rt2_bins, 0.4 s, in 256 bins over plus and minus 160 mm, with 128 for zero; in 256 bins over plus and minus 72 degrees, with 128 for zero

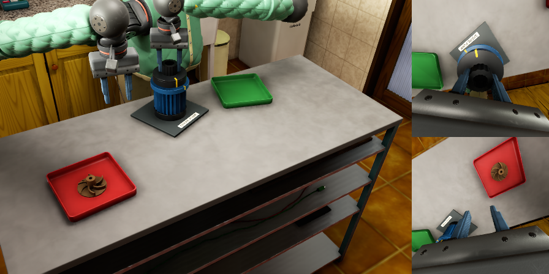R 626 -607 1083, 0 0 -100, -36 -93 0, 44. L 516 -351 1032, 0 0 -100, -62 -78 0, 46. Camera 1407 -1061 1658, -56 55 -62, 68 73 4

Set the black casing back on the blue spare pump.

0 128 128 128 128 128 128 153 128 128 127 128 128 86 173
